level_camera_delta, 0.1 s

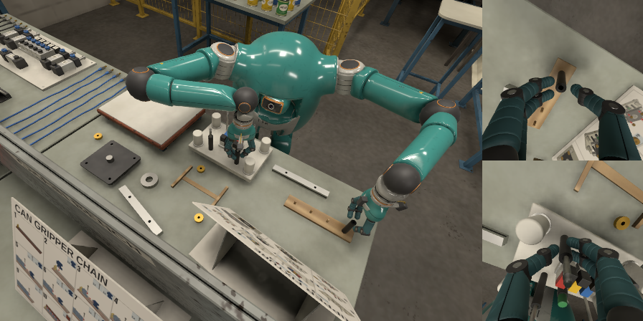R 49 677 558, 0 100 -2, -100 0 2, 11, tips 0 -14 145, 12 14 146, -12 15 146. L 405 673 315, 1 100 0, -12 0 -99, 24, tips 0 21 145, 12 -20 147, -12 -21 146. Base. Camera 765, 7 79 61, 100 -8 0

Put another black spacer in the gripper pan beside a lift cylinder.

R500500500500500500508t500495500i500505500m500505500 L500517500500491500499t500499500i500501500m500500500 B500500500
